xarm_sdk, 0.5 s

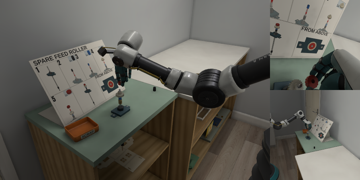R 574 -497 150, 0 0 -100, 47 -88 0, 20, tips 16 29 124, 21 66 126, 4 63 125, -13 59 122, -28 61 110. Base. Camera 376 288 524, 15 -88 -46, -99 -17 -1
arm.set_servo_cartesian([574.1, -496.5, 149.7, -179.9, 0.2, 28.1])
arm.set_gripper_position(181)
arm.move_thumb(15.6, 29.1, 124.4)
arm.move_index(21.1, 65.8, 125.6)
arm.move_middle(4.1, 63.3, 125.1)
arm.move_ring(-12.5, 59.1, 122.0)
arm.move_little(-27.5, 61.2, 109.6)
base.move(0.0, 0.0, 0.0)

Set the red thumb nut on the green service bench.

arm.set_servo_cartesian([544.1, -561.6, 67.1, -179.8, 0.0, 39.6])
arm.set_gripper_position(44)
arm.move_thumb(17.8, 45.1, 119.4)
arm.move_index(20.7, 54.7, 122.6)
arm.move_middle(4.1, 59.3, 123.1)
base.move(-0.1, 0.1, 0.0)
